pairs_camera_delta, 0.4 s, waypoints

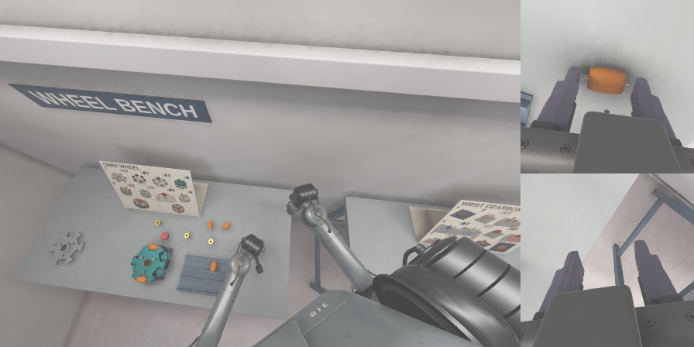R 162 162 815, 0 42 91, 81 -53 24, 56. L -30 362 844, 0 42 91, 99 -12 6, 57. Base. Camera 1809, 0 -42 -91

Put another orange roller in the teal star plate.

R: position x=+0 y=+0 z=+0 | L: position x=+0 y=+0 z=+0 rotation rx=+0.0 ry=+0.0 rz=-0.1 grip=-33 | base forward=+0 left=+0 turn_left=+0.0
